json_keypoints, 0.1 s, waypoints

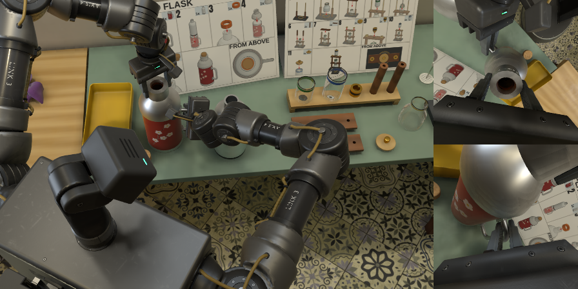R 566 123 145, 50 61 -61, 65 21 73, 13. L 532 192 248, 0 0 -100, -86 50 0, 58. Base. Camera -149 -326 1320, 47 23 -85, 44 -90 0
{"right": {"points": [506.4, 49.2, 218.7, 555.1, 119.2, 132.6, 576.7, 126.3, 157.1]}, "left": {"points": [532.6, 191.2, 368.2, 498.5, 211.1, 248.4, 566.1, 171.9, 248.1]}, "base": [0.0, 0.0, 0.000]}

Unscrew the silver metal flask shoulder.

{"right": {"points": [505.2, 49.2, 219.5, 558.3, 120.4, 138.2, 571.4, 124.9, 153.3]}, "left": {"points": [533.4, 191.4, 368.2, 499.2, 185.1, 248.4, 566.6, 197.8, 248.1]}, "base": [0.2, 0.0, -0.001]}
